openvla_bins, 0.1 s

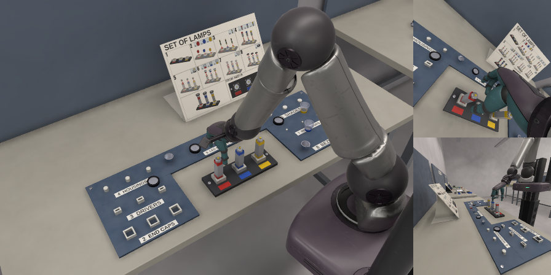R 34 43 1136, 3 68 73, -48 -63 61, 48, tips 15 6 127, 17 88 127, 5 51 105, -10 40 66, -21 39 60. Camera 962, -3 -71 -70

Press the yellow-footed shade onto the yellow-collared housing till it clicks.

128 128 128 128 128 128 255 128 128 128 129 129 128 129 132 128 128 128 128 128 128 128
